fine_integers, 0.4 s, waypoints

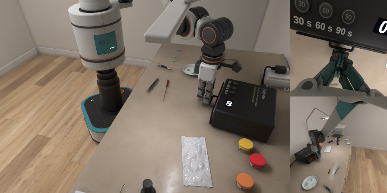R 803 169 788, -1 0 -100, 59 -81 0, 0. Camera 1249 -271 1281, -71 32 -63, 44 90 -4
80339,16855,78757,29832,9768,-115,0

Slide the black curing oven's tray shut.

80646,17134,78798,29841,9770,-1,7
